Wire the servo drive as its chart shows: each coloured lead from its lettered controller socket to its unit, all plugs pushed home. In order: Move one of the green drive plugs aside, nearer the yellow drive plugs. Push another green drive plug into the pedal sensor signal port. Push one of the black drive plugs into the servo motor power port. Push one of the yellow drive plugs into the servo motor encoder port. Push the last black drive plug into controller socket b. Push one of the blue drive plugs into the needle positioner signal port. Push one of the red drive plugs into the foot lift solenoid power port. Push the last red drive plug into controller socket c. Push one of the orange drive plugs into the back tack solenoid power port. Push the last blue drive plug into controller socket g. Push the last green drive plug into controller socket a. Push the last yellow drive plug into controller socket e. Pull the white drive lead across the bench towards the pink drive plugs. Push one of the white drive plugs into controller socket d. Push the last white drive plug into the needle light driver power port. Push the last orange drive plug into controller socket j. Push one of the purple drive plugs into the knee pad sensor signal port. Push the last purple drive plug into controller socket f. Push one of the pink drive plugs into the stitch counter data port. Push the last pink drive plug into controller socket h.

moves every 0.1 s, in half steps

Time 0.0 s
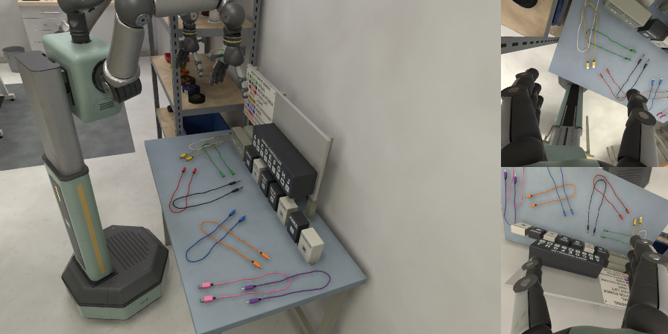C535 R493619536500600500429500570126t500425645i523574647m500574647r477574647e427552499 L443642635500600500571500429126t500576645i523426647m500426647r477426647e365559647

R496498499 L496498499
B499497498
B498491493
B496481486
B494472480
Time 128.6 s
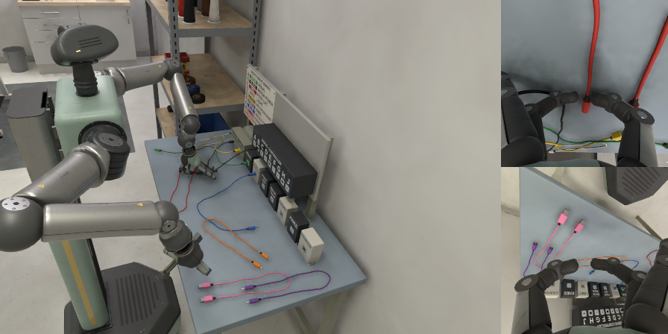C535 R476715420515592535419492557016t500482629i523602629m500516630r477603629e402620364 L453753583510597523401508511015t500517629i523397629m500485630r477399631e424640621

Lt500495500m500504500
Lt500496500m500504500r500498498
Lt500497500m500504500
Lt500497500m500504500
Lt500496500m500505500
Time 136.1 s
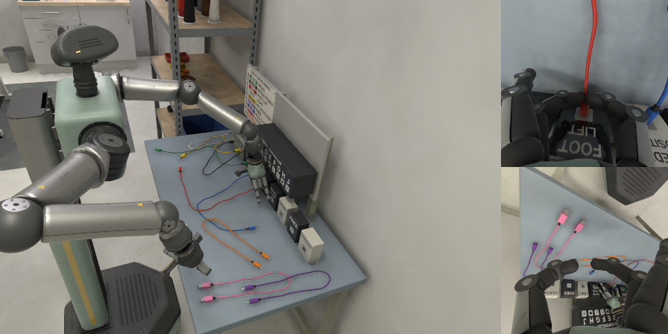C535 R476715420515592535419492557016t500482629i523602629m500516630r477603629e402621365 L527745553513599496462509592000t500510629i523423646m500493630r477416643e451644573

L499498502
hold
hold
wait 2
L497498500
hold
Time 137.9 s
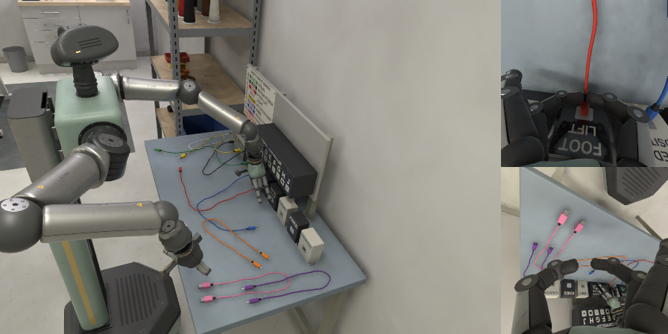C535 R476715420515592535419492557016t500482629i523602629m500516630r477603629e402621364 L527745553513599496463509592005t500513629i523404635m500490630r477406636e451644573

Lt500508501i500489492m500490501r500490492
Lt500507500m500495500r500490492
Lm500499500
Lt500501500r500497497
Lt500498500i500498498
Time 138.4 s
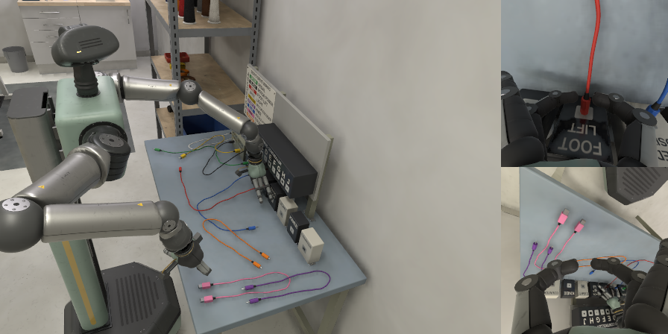C535 R476715420515592535419492557016t500482629i523602629m500516630r477603629e402621365 L528745553513599496463509592018t500520629i523399631m500484630r477397629e451644573

L496496502
hold
L497496500
L497494500
L494488501
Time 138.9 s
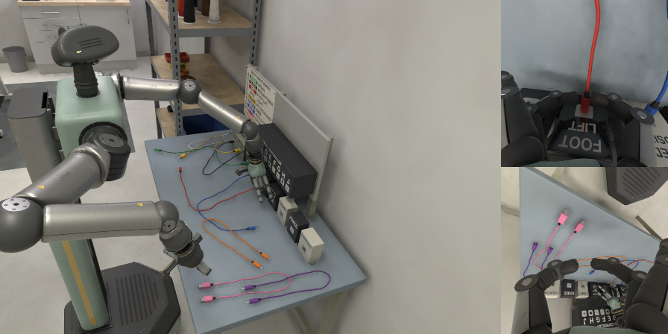C535 R476715420515592535419492557016t500482629i523602629m500516630r477603629e402621365 L528744553513599496463509592016t500518629i523399631m500484630r477397629e451643573

L492476501
L486462502
L461452492501504498500
L433452487501508496500
L414462503501510496500
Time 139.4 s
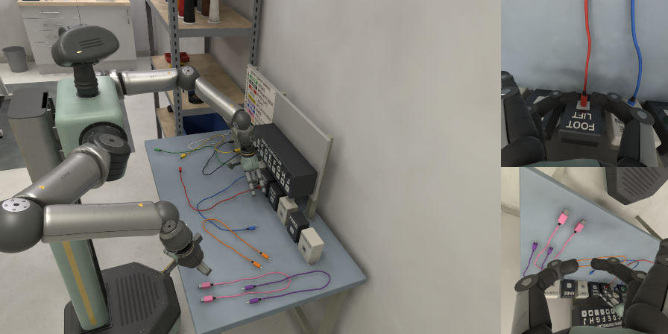C535 R476715420515592535419492557016t500482629i523602629m500516630r477603629e401621365 L518733551516599496467509594016t500518629i523399631m500484630r477397629e447634585

L406476528501510496500e459458589
L409482548501512496500e450464590
L415484560501512496500e444474588
L419486565501510496500e439482585
L419488568501510496500e434482578
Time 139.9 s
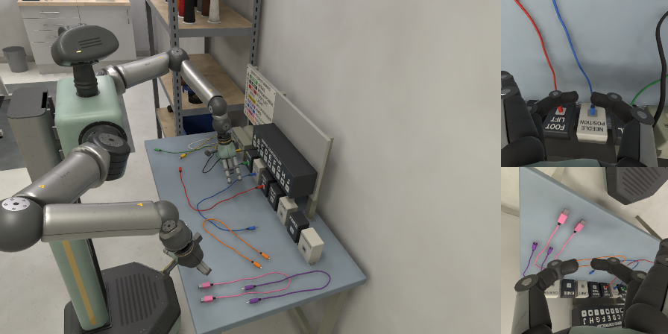C535 R476715420515592535419492557016t500482629i523602629m500516630r477603629e402621364 L495729566521598496477509597016t500518629i523399631m500484630r477397629e433625610

L421486569501510496500
L419486568501512496500
L419486568501512496500
L419486568501510496500e411492559
L419486565501510496500e404498555
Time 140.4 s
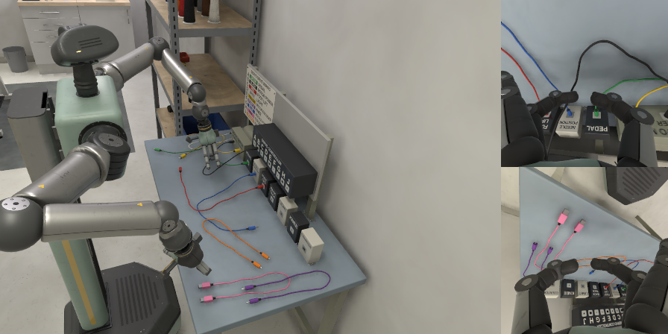C535 R476715420515592535419492557016t500482629i523602629m500516630r477603629e402621364 L473725584525597494488509599016t500518629i523399631m500484630r477397629e409621631

L419486562501510496500e390520557
L417488564501510496500
L416488565501510496500
L416486563502510494500e365536531
L415486560501510496500e360546520
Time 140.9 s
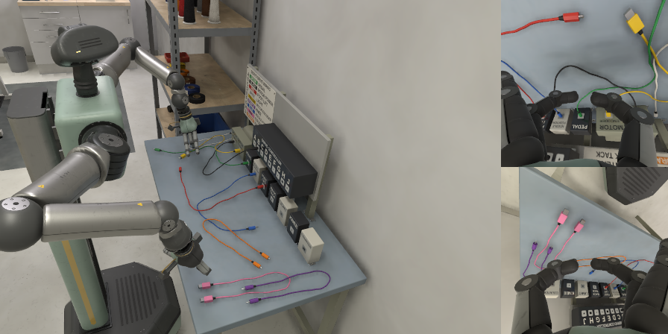C535 R476715420515592535419492557016t500482629i523602629m500516630r477603629e402621364 L453722600529595493497509600016t500518629i523399631m500484630r477397629e374628643

L415488560501510496500e358544506
L418488559501510496500
L415488560501510496500
L414486554501508496500
L407488547501508496500
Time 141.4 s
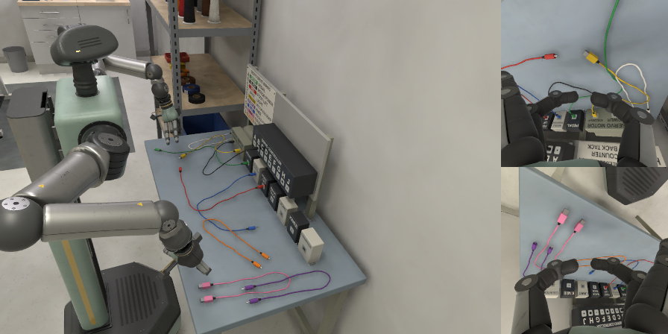C535 R476715420515592535419492557016t500482629i523602629m500516630r477603629e402621364 L427719617534594490507508599016t500518629i523399631m500484630r477397629e335642639

L404490535501508496500
L402492523500508497500e390538434
L400492517500506497500e399510428
L399492511500506497500e405486422
L404492510e418466426
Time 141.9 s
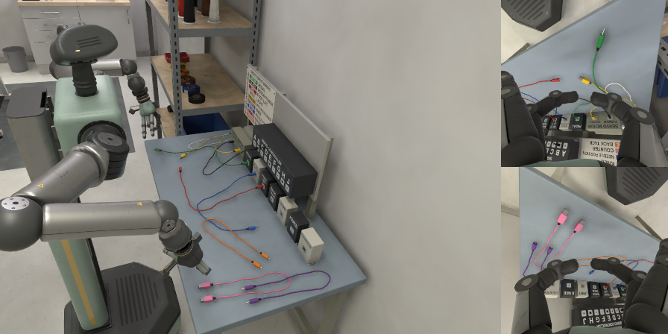C535 R476714420515592535419492557016t500482629i523602629m500516630r477603629e402621364 L400716622537592487514508599016t500518629i523399631m500484630r477397629e305649620

L423494514500502500500e442460444
L450494516500502500500e465464463
L475496511
hold
hold
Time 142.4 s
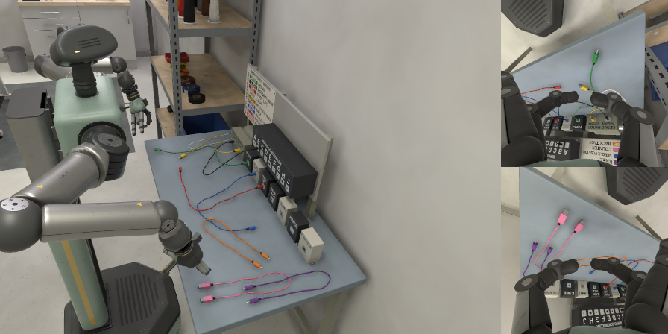C535 R476715420515592535419492557016t500482629i523602629m500516630r477603629e402621364 L390716625536592487515508598016t500518629i523399631m500484630r477397629e296642610

hold
L500500500
hold
L500500500
L500502500
hold
L500500500
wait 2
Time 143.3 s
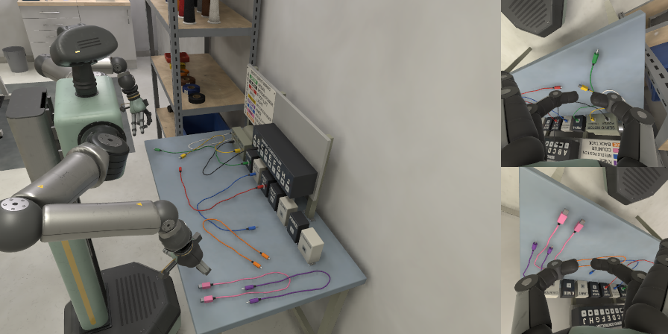C535 R476715420515592535419492557016t500482629i523602629m500516630r477603629e402621364 L390716625536592487515508598016t500518629i523399631m500484630r477397629e296642610

R505500521
R513502547
R533506568500498500500
R548506581
R556506590500494500500
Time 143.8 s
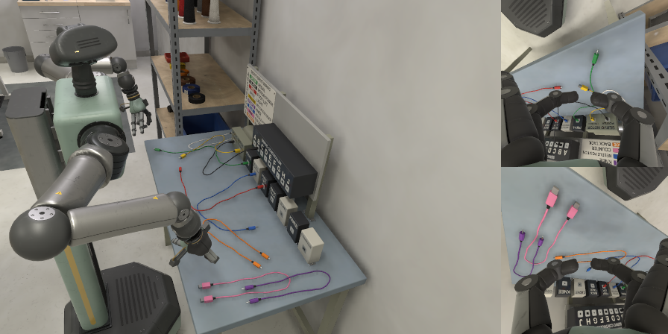C535 R482716433515593535418492557016t500482629i523602629m500516630r477603629e417626363 L390716625536592487515508599016t500518629i523399631m500484630r477397629e296642610

R555504591499492502500
R551504593499492502500
R547506595500490500500
R542506596498490499500
R535506599497490500500
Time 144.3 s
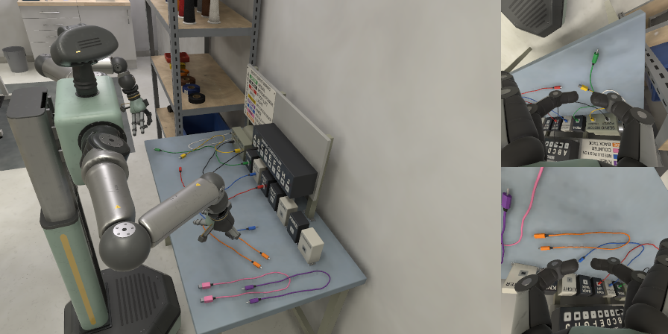C535 R495717456511593535414491550016t500482629i523602629m500516630r477603629e451640372 L391716625536592487515508598016t500518629i523399631m500484630r477397629e296642610

R524506603497488500500
R509506605498486499500e594536575
R492506605500486500500
R478508603497486500500
R467510602497484500500e572520591
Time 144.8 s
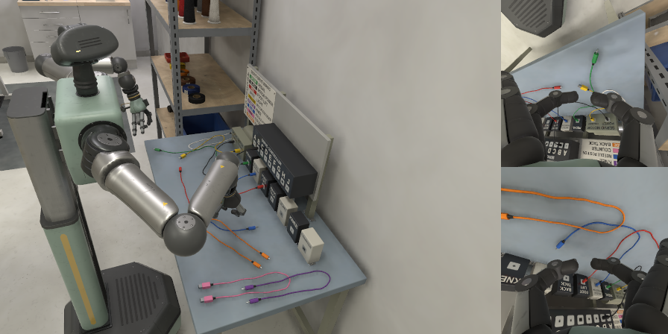C535 R497720488505594534408492538016t500482629i523602629m500516630r477603629e477651393 L391716625536592487515508599016t500518629i523399631m500484630r477397629e296642610

R465508600500484500500e564498590
R462508598500486500500e558486594
R459508596497486500500e554484600
R454508595497484500500e546490607
R450508594497484500500e538496608
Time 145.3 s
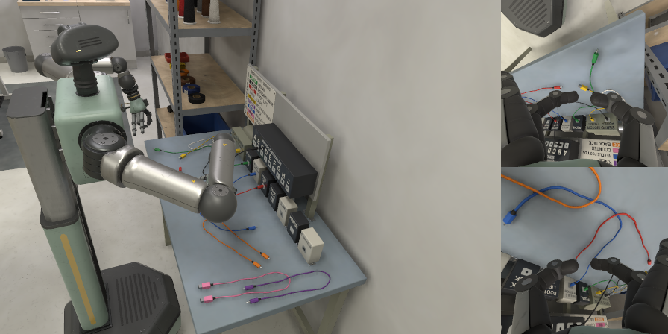C535 R487723516500595532403492524016t500482629i523602629m500516630r477603629e493649421 L390716625536592487515508599016t500518629i523399631m500484630r477397629e296642610

R449508592499486502500e529490607
R446508592500486500500e521486611
R443508590498484499500
R440508587497484500500
R439508585499486502500
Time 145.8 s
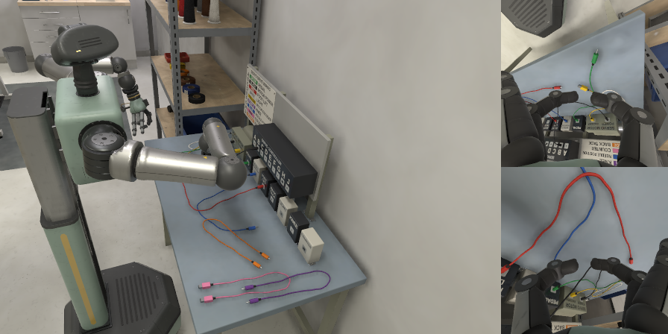C535 R472726541495596529401492510016t500482629i523602629m500516630r477603629e498648452 L390716625536592487515508598016t500518629i523399631m500484630r477397629e296642610

R438508583500486500500
R436508582498486499500
R433508583498484499500
R435508581500484500500
R433508580499486502500e461500595
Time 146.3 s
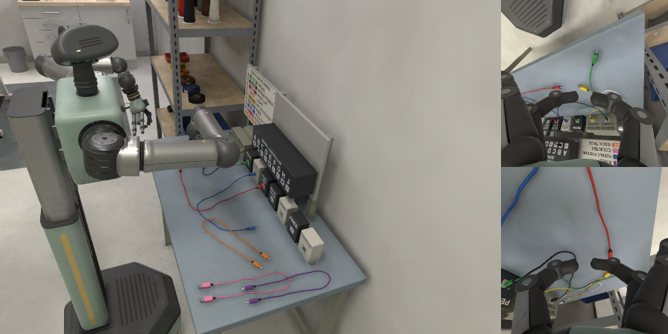C535 R455729565491596526400492496016t500482629i523602629m500516630r477603629e492650481 L390716625536592487515508598016t500518629i523399631m500484630r477397629e296642610

R432516577497486500500e453500597
R434526571498486499500e448508590
R437548553500486500500
R443564538500488500500
R466562517501492498500e469546527
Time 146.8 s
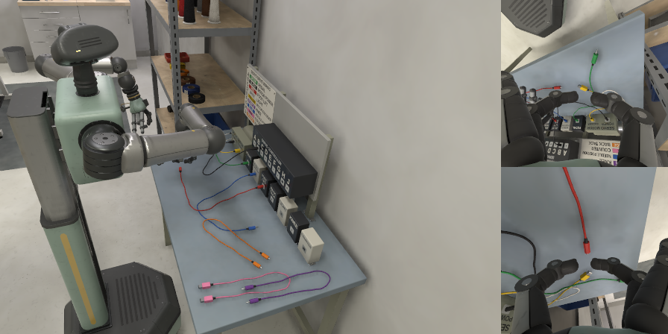C535 R438740582488597522402492483016t500482629i523602629m500516630r477603629e478655502 L390716625536592487515508598016t500518629i523399631m500484630r477397629e296642610

R484550501501494498500
R495528494
hold
hold
hold
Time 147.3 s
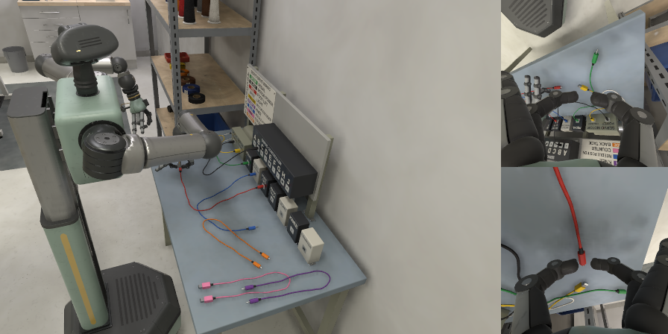C535 R436747583488597522402492480016t500482629i523602629m500516630r477603629e476660503 L390716625536592487515508598016t500518629i523399631m500484630r477397629e296642610

R500502497
R500506497
R501508496
R501508496
R501508496
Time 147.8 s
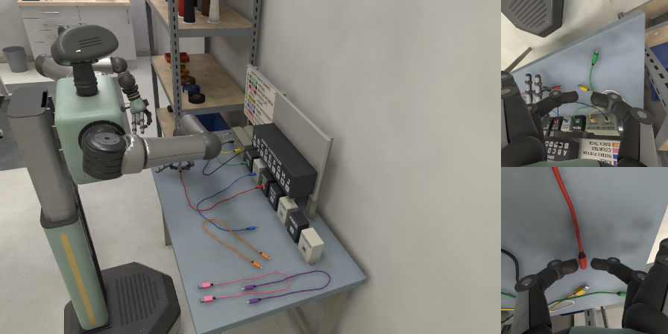C535 R436748583488597522402492480016t500482629i523602629m500516630r477603629e476661503 L390716625536592487515508598016t500518629i523399631m500484630r477397629e296642610

R500508497
R500508497
R498508496
R498508496
R498508499
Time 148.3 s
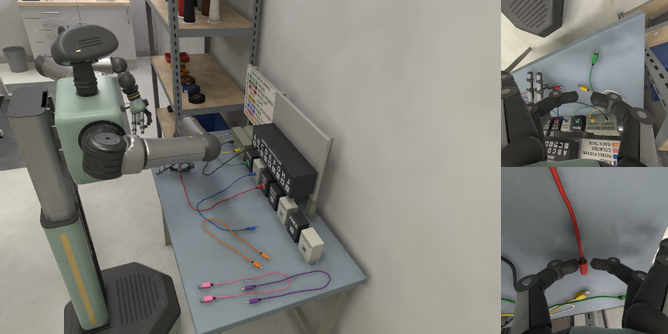C535 R436751582488597522402492480016t500482629i523602629m500516630r477603629e476662503 L390716625536592487515508598016t500518629i523399631m500484630r477397629e296642610

R498508499
R498508499
R500508497
R500508497
R500508497
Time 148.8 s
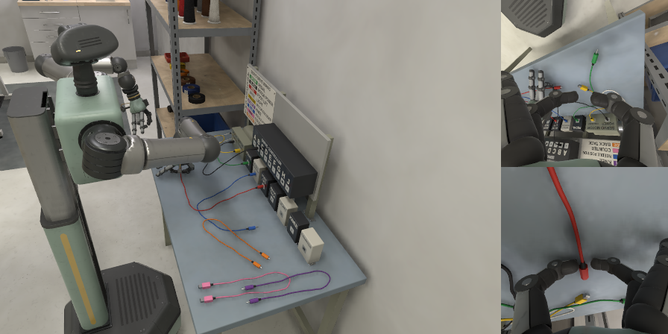C535 R436754582488597522402493480015t500483628i523602629m500516630r477603629e475664503 L390716625536592487515508598016t500518629i523399631m500484630r477397629e296642610

R500498497
R498496496
Rt500499501
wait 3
Rt500502500m500498500
Rt500505500m500495500
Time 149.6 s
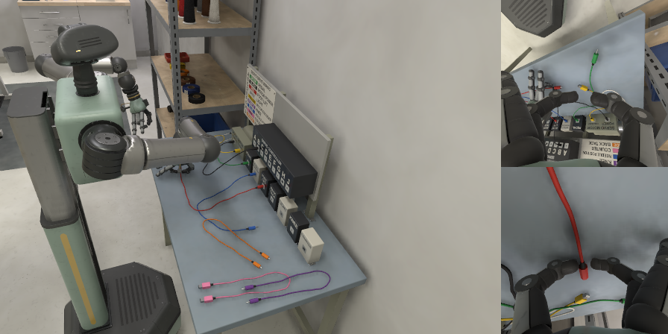C535 R436754582488597522402492480015t500483629i523602629m500515630r477603629e475664503 L390716625536592487515508598016t500518629i523399631m500484630r477397629e296642610

hold
Rt500504500m500495500
Rt500503500m500495500
Rt500503500m500495500
Rt500504500m500495500
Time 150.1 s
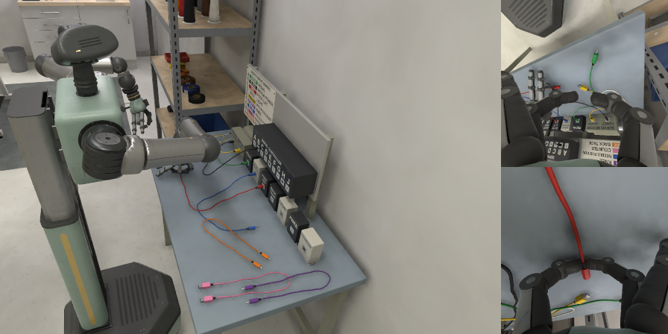C535 R436754582488597522402492480003t500488629i523602629m500509631r477603629e475664503 L390716625536592487515508598016t500518629i523399631m500484630r477397629e296642610

Rt500502498i500499501m500496497
Rt500508495i500495504m500487492r500497503
Rt500513491i500494505m500480485r500494505
Rt500513491i500494505m500479485r500493506
Ri500494505r500494505
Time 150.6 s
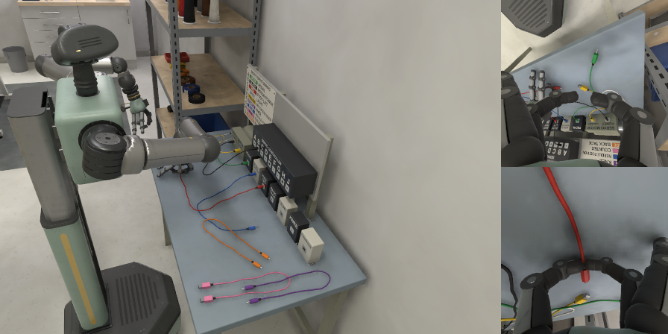C535 R436754582488597522402492480000t500490628i523597634m500507630r477597634e475664503 L390716625536592487515508598016t500518629i523399631m500484630r477397629e296642610

Ri500494505r500494505
Ri500493505r500493505
hold
hold
R501496498500500500500i500493504r500496502
